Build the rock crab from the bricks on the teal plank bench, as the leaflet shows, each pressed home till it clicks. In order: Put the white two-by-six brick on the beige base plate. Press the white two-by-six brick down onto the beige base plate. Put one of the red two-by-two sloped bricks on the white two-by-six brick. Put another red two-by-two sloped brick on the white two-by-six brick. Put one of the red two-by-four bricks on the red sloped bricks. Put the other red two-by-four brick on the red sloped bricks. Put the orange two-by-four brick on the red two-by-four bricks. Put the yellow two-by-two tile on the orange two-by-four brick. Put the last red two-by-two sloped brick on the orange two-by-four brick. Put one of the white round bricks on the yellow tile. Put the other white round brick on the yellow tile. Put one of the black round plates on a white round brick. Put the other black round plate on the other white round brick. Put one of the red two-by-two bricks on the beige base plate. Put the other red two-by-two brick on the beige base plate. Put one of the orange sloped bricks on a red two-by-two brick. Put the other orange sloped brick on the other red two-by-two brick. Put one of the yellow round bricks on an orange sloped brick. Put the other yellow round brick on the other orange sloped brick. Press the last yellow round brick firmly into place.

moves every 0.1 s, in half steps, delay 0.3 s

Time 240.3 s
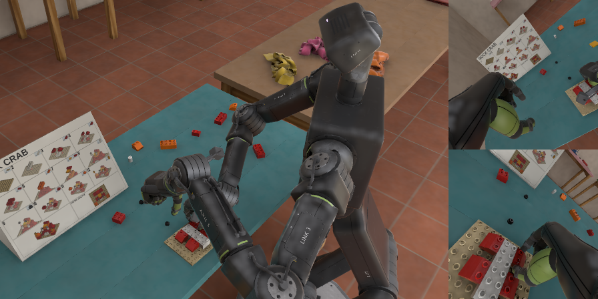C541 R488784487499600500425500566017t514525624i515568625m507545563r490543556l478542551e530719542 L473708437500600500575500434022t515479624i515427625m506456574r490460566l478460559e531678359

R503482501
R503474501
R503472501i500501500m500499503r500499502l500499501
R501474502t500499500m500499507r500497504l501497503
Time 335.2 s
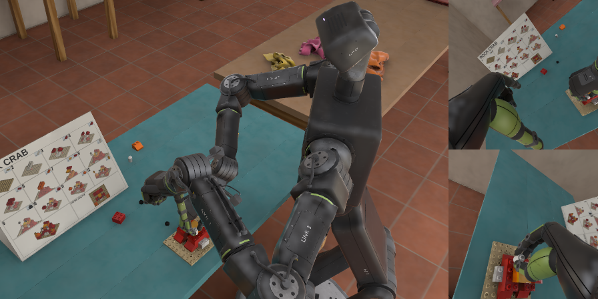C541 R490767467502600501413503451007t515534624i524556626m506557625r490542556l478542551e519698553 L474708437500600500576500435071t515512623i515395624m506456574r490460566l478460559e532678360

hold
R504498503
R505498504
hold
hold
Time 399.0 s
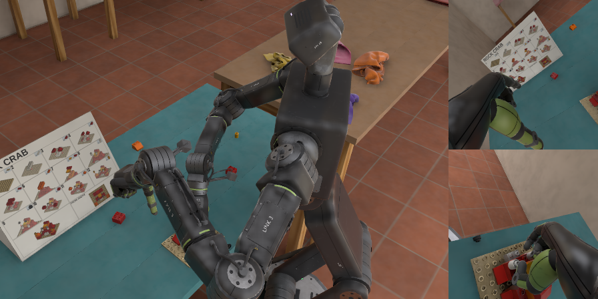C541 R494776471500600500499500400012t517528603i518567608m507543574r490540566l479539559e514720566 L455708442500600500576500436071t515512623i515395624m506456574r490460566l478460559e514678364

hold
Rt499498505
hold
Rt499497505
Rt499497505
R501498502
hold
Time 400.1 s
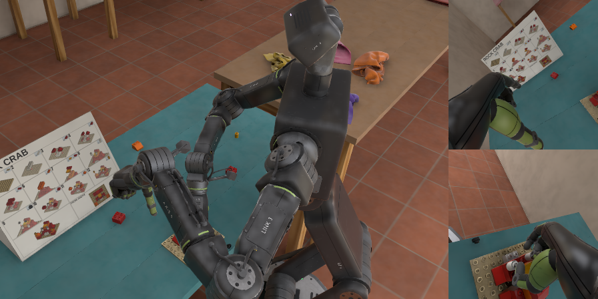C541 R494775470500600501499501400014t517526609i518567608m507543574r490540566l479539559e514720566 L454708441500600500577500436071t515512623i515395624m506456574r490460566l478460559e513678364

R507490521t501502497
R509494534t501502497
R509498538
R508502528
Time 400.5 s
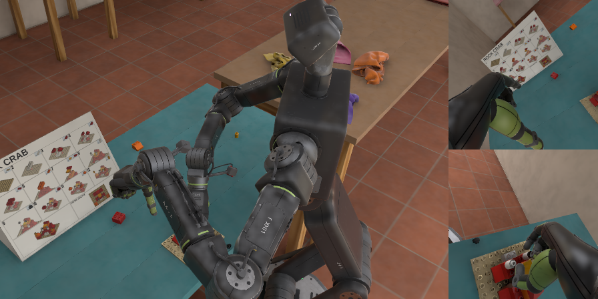C541 R494772472500600501499501400015t517525609i518567608m507543574r490540566l479539559e514719568 L455708441500600500576500436071t515512623i515395624m506456574r490460566l478460559e513678364

R505506513
R503514505
R501514502
R503506501
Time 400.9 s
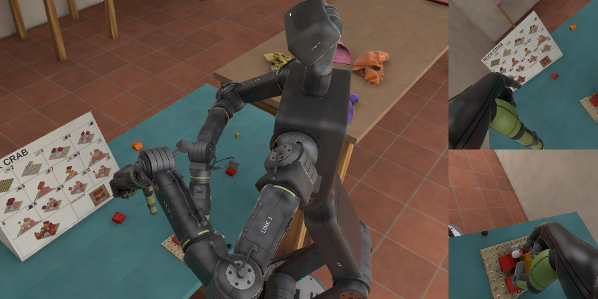C541 R496772478500600500499500400013t517527607i518567608m507543574r490540566l479539559e516718574 L455708441500600500576500436071t515512623i515395624m506456574r490460566l478460559e513678364

R503500501
hold
hold
R503500501
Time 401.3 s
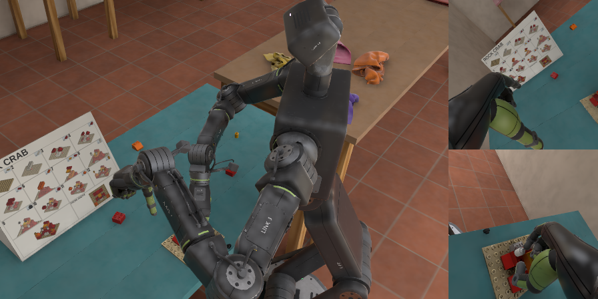C541 R496774478500600501499501400013t517527607i518567608m507543574r490540566l479539559e517719574 L455708441500600500576500436071t515512623i515395624m506456574r490460566l478460559e514678364

R503508501
R501516502
R502518504
R503520505500500500500
R502516508i499502503
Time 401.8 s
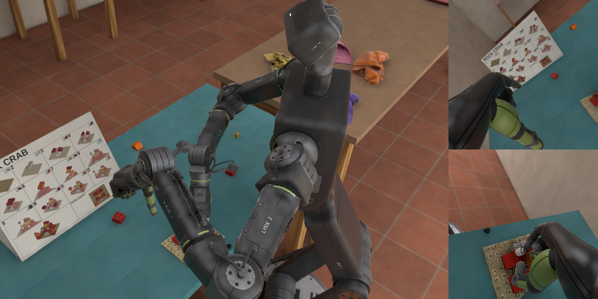C541 R496776478500600500499500400013t517527607i518566606m507543574r490540566l479539559e518720574 L455708441500600500576500436071t515512623i515395624m506456574r490460566l478460559e514678364

R503512510
Ri499503505
Ri499503506
hold
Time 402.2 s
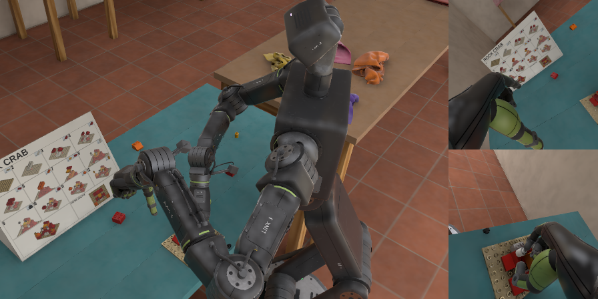C541 R496776478500600499499499400012t518527607i518565604m507543574r490540566l479539559e518721574 L455708441500600500576500436071t515512623i515395624m506456574r490460566l478460559e513678364

Ri498504506
R502514508i498505506
hold
Ri498506506
Ri498506506
R501498502500500500500i498507506
R503498501
R502498499i498507505
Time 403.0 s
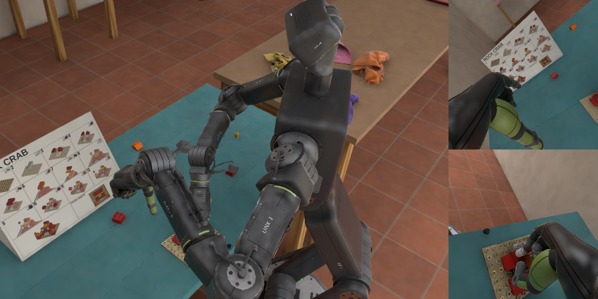C541 R496776478500600498499498400012t518527607i518565606m507543574r490540566l479539559e518721574 L455708441500600500576500436071t515512623i515395624m506456574r490460566l478460559e513678364

R503486501
R502478499i499505503
R501480493i501498498
R500488482503500501500i501495496
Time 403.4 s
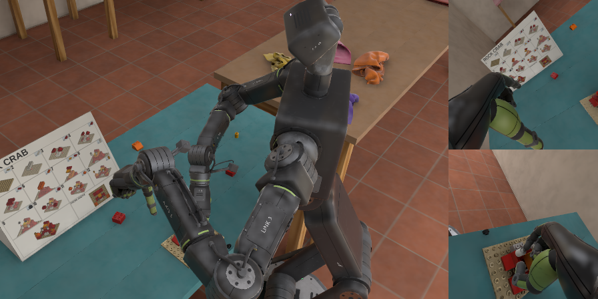C541 R496775478500600498500498400013t518527607i517567610m507543574r490540566l479539559e518721574 L454708441500600500576500436071t515512623i515395624m506456574r490460566l478460559e513678364

R497494468i501495496
R499498462
R500500473
R500504487i500500499
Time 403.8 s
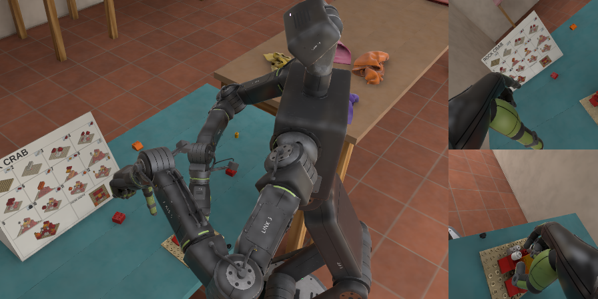C541 R495771475500600499499499400014t518527607i517569610m507543574r490540566l479539559e515720570 L455708441500600500576500436071t515512623i515395624m506456574r490460566l478460559e514678364

R501512497
R503514501500500500500
R504508503
hold
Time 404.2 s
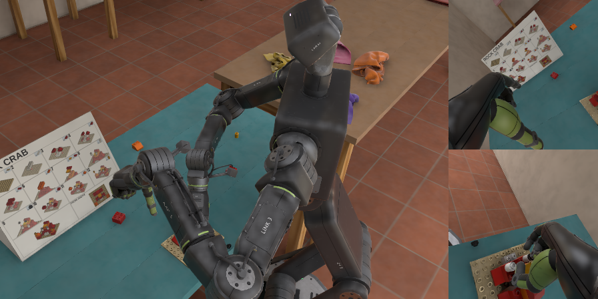C541 R494772469500600500499500400013t518527607i517567608m507543574r490540566l479539559e514721566 L455708441500600500576500436071t515512623i515395624m506456574r490460566l478460559e513678364

hold
hold
R501504502
R501512502
R502518504
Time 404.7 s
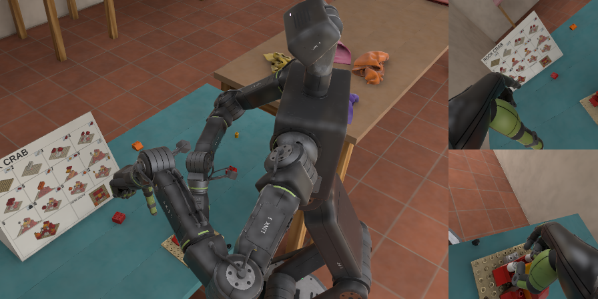C541 R495774469500600500499500400013t518527607i517567608m507543574r490540566l479539559e515722566 L455708441500600500576500436071t515512623i515395624m506456574r490460566l478460559e513678364

R502520504
hold
R503512501t499499502
hold
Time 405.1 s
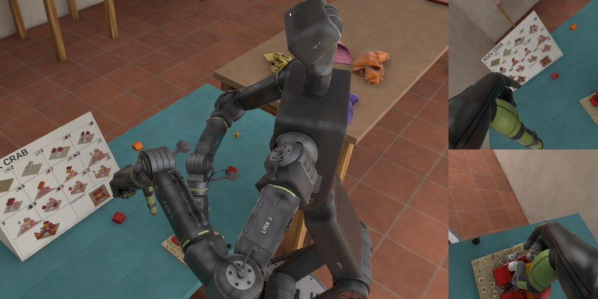C541 R494776470500600500499500400013t518528605i517567608m507543574r490540566l479539559e516722566 L455708441500600500576500436071t515512623i515395624m506456574r490460566l478460559e513678364

R503510501500500500500t499498503
Rt499498504
hold
Rt499498504
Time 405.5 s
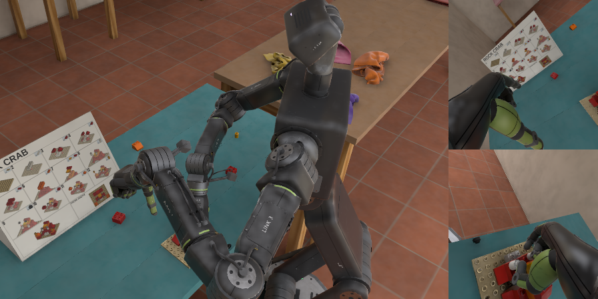C541 R494776470500600500499500400012t518528604i517567608m507543574r490540566l479539559e515722565 L455708441500600500576500436071t515512623i515395624m506456574r490460566l478460559e514678364

Rt499497505
hold
Rt499497505
R501498502t499497505
R501500502
hold
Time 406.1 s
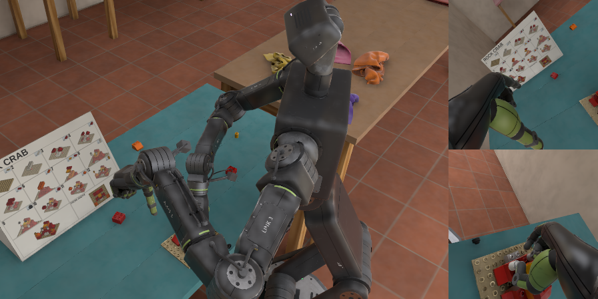C541 R494776470500600500499500400013t517527606i517567608m507543574r490540566l479539559e515722565 L455708441500600500576500436071t515512623i515395624m506456574r490460566l478460559e514678364

R505494504
R505480504
R501478502t500499500
R501484502t500501497
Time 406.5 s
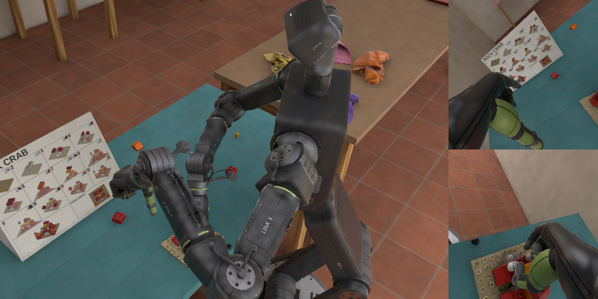C541 R494775469500600500499500400014t517527608i517567608m507543574r490540566l479539559e515722565 L455708441500600500576500436071t515512623i515395624m506456574r490460566l478460559e513678364

Rt501502497
R502496504
R502500504
R501502502
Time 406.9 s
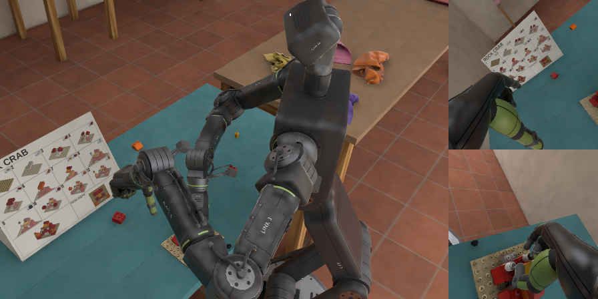C541 R494772470500600500499500400015t517526608i517567608m507543574r490540566l479539559e515721566 L455708441500600500576500436071t515512623i515395624m506456574r490460566l478460559e513678364

R503508501t500500499
R503514501
R503512501
hold
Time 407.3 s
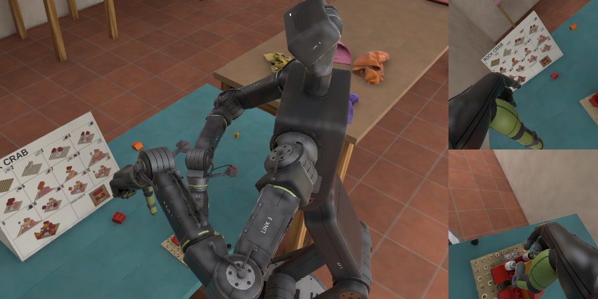C541 R494772470500600500499500400014t517527607i517567608m507543574r490540566l479539559e515721566 L455708441500600500576500436071t515512623i515395624m506456574r490460566l478460559e513678364

hold
hold
R502504504
R502512504
R502518504
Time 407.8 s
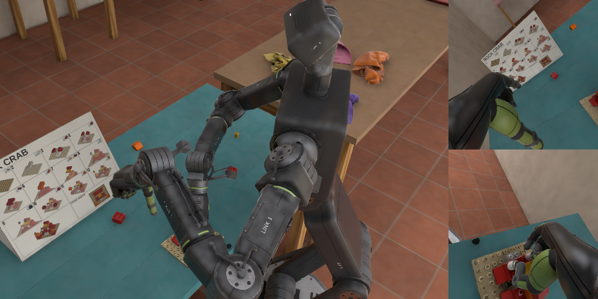C541 R494774470500600500500500400014t517527606i517567608m507543574r490540566l479539559e515722566 L455708441500600500576500436071t515512623i515395624m506456574r490460566l478460559e514678364

R504518503
R504518503t500500502
R503512501t500499502
Rt500499503
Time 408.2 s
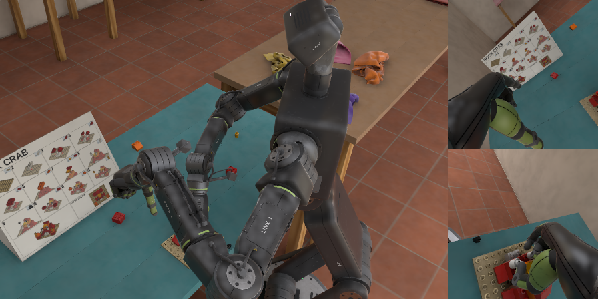C541 R494776470500600500499500400013t517528604i517567608m507543574r490540566l479539559e516723566 L455708441500600500576500436071t515512623i515395624m506456574r490460566l478460559e513678364

Rt500498504
hold
Rt499497505
Rt499497505
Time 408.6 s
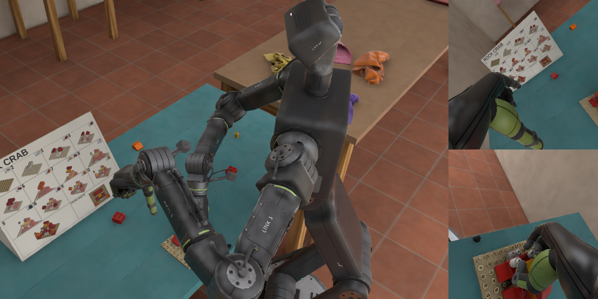C541 R494776470500600500499500400012t518528603i517567608m507543574r490540566l479539559e516723566 L455708441500600500576500436071t515512623i515395624m506456574r490460566l478460559e514678364

Rt499497506
Rt499496506
Rt499496506
Rt499496506
Rt499496506
Rt499496506
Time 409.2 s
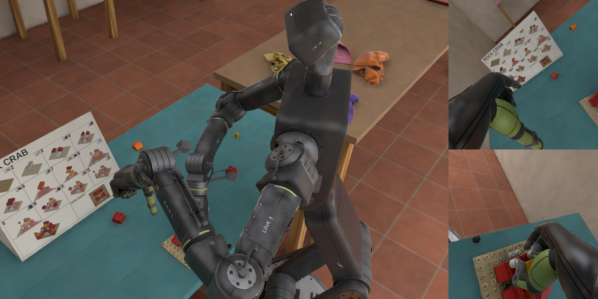C541 R494776470500600500499500400012t517528605i517567608m507543574r490540566l479539559e516723566 L455708441500600500576500436071t515512623i515395624m506456574r490460566l478460559e514678364

hold
hold
Rt499495505
hold
hold
hold
hold
Rt499495505
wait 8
Rt499494504
hold
hold
hold
hold
Rt499495504
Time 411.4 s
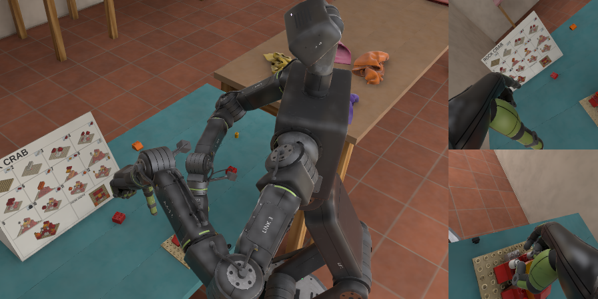C541 R494776470500600500500500400013t517527606i517567608m507543574r490540566l479539559e516723565 L455708441500600500576500436071t515512623i515395624m506456574r490460566l478460559e513678364

hold
Rt499496504
Rt499496504
hold
Rt499496503
hold
hold
Rt499497503
hold
hold
Rt499497503
hold
hold
Rt500497503
R503512505t500497502
hold
Rt500498502
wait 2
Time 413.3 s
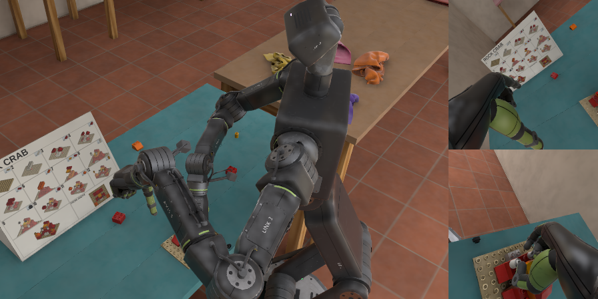C541 R494776470500600500499500400013t517527604i517567608m507543574r490540566l479539559e516723566 L455708441500600500576500436071t515512623i515395624m506456574r490460566l478460559e513678364

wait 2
R503494501
R503486501
R503472501t500499502
R504462503t500501501
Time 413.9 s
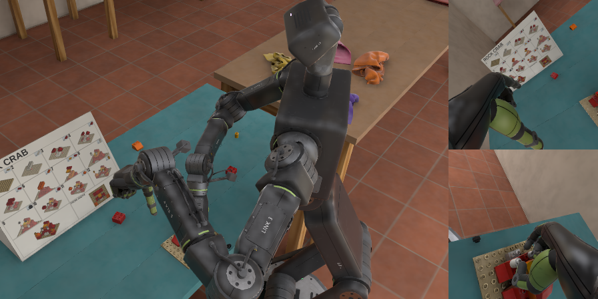C541 R494777470500600500499500400013t517527603i517567608m507543574r490540566l479539559e516723566 L455708441500600500576500436071t515512623i515395624m506456574r490460566l478460559e513678364

R502472504
hold
hold
hold
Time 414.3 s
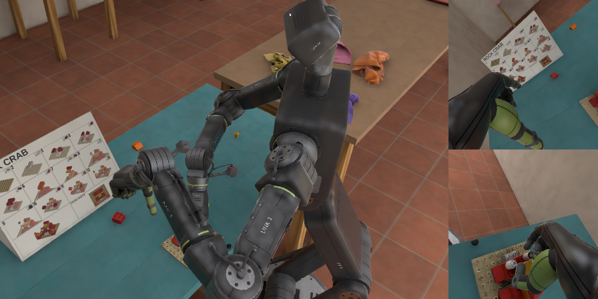C541 R494771470500600500500500400014t517526606i517567608m507543574r490540566l479539559e515721566 L455708441500600500576500436071t515512623i515395624m506456574r490460566l478460559e513678364

hold
R503498501
hold
hold
R503498501
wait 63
R503490514
R506480533
R509466556
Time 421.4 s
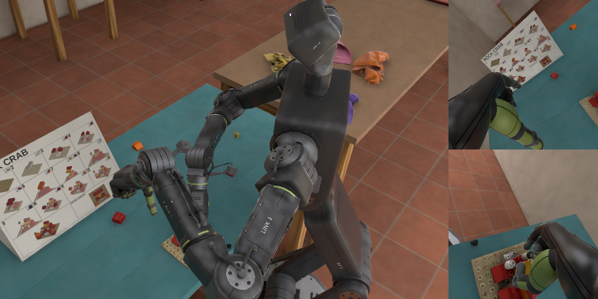C541 R494770470500600500500500400014t517526606i517567608m507543574r490540566l479539559e515721567 L455708441500600500576500436071t515512623i515395624m506456574r490460566l478460559e514678364

R512454575e513468568
R511444591e520458582
R512440602e530456588
R515438607e540452590
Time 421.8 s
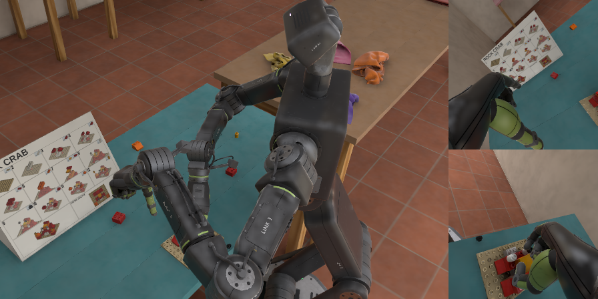C541 R495767477500600500499500400014t517526606i517567608m507543574r490540566l479539559e516719573 L455708441500600500576500436071t515512623i515395624m506456574r490460566l478460559e513678364

R515436607
R515434607
R515436607502500499500
R515436607502508499500
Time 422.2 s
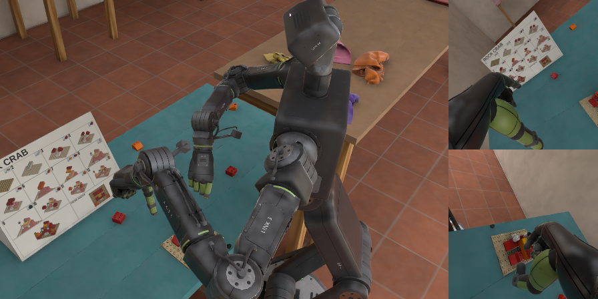C541 R497754498500600500499500400014t517526606i517567608m507543574r490540566l479539559e523709593 L455708441500600500576500436071t515512623i515395624m506456574r490460566l478460559e514678364

R515436607501516497500
R515436607499522498500
R515436607500526500500
R513438608502530499500
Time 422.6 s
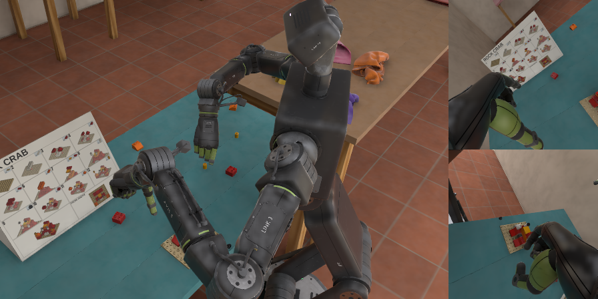C541 R500740522499600500497500400014t517526606i517567608m507543574r490540566l479539559e538698610 L455708441500600500576500436071t515512623i515395624m506456574r490460566l478460559e514678364

R513438608502532499500
R512436606501530497500
R513438604501528497500
R513444595500524500500
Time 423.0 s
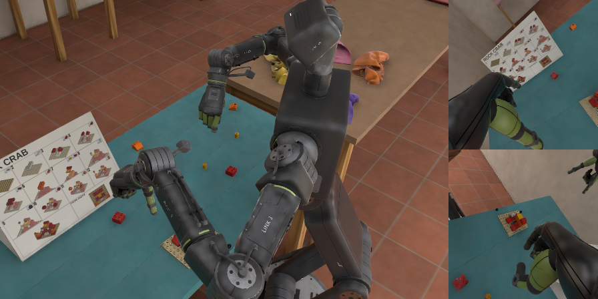C541 R503726545499600500477500403014t517526606i517567608m507543574r490540566l479539559e561686620 L455708441500600500576500436071t515512623i515395624m506456574r490460566l478460559e514678364

R513450581500518500500
R509462561502512499500
R505476540502508499500
R503488519
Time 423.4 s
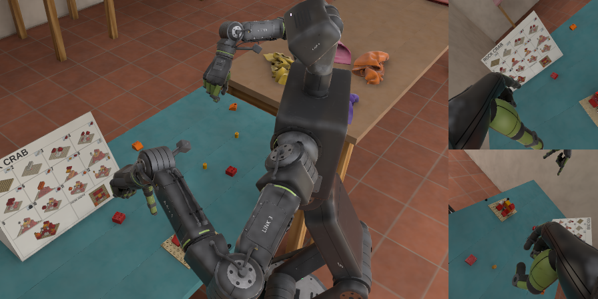C541 R506713568500600500457500410014t517526606i517567608m507543574r490540566l479539559e581675622 L455708442500600500576500436071t515512623i515395624m506456574r490460566l478460559e514678364

hold
hold
hold
hold
